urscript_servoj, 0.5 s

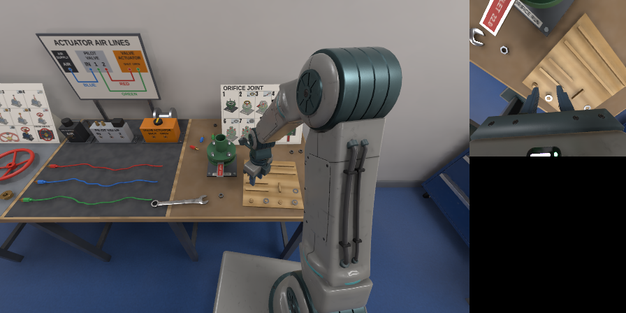R joints -15 26 5 123 -4 31 -30, 451 141 105, 0 0 -100, 80 -59 0, 35. Torso joints 534. Base. Camera 1 161 741, 65 10 -75, 14 -99 0
servoj([-0.2649, 0.4556, 0.0948, 2.1412, -0.0743, 0.5455, -0.5208])
rq_move(174)
set_torso([0.534])
set_base([0.000, 0.000, 0.0000])

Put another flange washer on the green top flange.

servoj([-0.1842, 0.4817, 0.0743, 2.3282, -0.0973, 0.3327, -0.5845])
rq_move(167)
set_base([0.000, 0.000, 0.0001])
